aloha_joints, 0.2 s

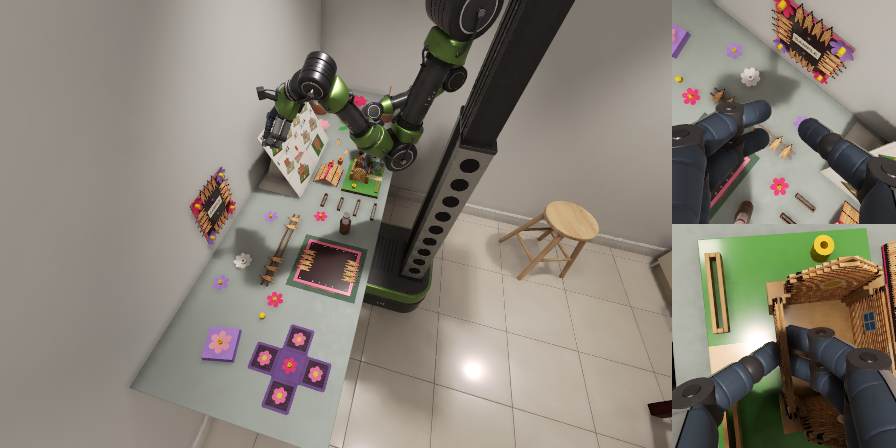R joints -35 -20 97 38 -94 21, 226 14 54, 12 46 -88, 99 -2 12, 0, tips 0 -9 144, 12 7 147, -12 7 146. L joints 33 5 136 40 -104 104, 482 399 421, 43 30 -85, 57 -82 0, 20, tips 0 19 145, 12 -18 147, -12 -18 147. Torso joints 816. Base. Camera 143 1017 935, 13 -60 -79, -96 -27 5
[0.568, 0.085, 2.381, 0.701, -1.815, 1.813, 0.16, 0.000, 0.019, 0.145, 0.012, -0.018, 0.147, -0.012, -0.018, 0.147, -0.604, -0.357, 1.699, 0.662, -1.635, 0.367, 0.00, 0.000, -0.009, 0.144, 0.012, 0.007, 0.147, -0.012, 0.007, 0.146, 0.816, 0.000, 0.000, 0.000]

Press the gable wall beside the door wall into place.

[0.568, 0.085, 2.381, 0.700, -1.816, 1.814, 0.16, 0.000, 0.019, 0.146, 0.012, -0.018, 0.147, -0.012, -0.018, 0.147, -0.601, -0.357, 1.695, 0.662, -1.634, 0.363, 0.02, 0.000, -0.011, 0.144, 0.012, 0.009, 0.147, -0.012, 0.009, 0.146, 0.816, 0.000, 0.000, 0.000]
